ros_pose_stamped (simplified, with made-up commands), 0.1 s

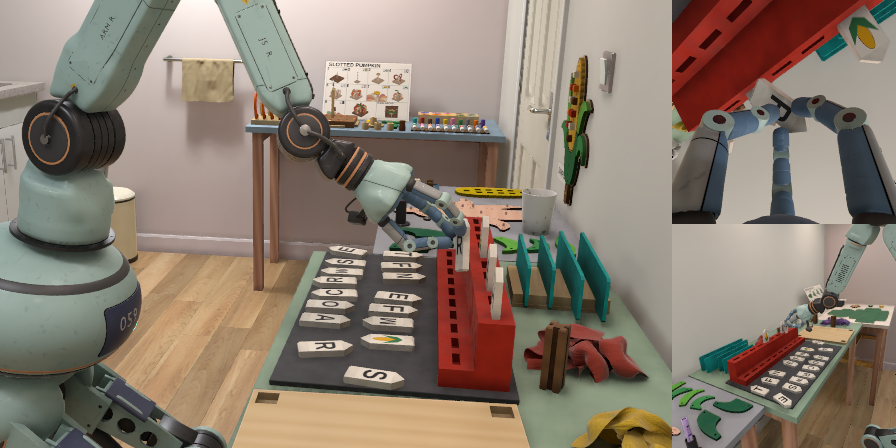R 560 -87 900, 85 4 -53, 47 41 78, 20, tips 0 -13 144, 18 6 146, -21 8 147. Base. Camera 527 -1133 1204, -12 95 -27, 99 13 2
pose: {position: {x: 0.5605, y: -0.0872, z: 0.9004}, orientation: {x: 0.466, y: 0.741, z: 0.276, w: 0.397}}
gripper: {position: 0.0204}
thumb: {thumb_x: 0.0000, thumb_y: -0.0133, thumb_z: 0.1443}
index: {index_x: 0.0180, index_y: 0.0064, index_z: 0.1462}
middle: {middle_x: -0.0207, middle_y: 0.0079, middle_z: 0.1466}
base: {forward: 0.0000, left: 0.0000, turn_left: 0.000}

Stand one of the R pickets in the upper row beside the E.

pose: {position: {x: 0.5820, y: -0.0753, z: 0.9017}, orientation: {x: 0.568, y: 0.653, z: 0.337, w: 0.371}}
gripper: {position: 0.0059}
thumb: {thumb_x: 0.0000, thumb_y: -0.0135, thumb_z: 0.1443}
index: {index_x: 0.0094, index_y: 0.0057, index_z: 0.1435}
middle: {middle_x: -0.0114, middle_y: 0.0066, middle_z: 0.1434}
base: {forward: -0.0001, left: 0.0000, turn_left: 0.000}
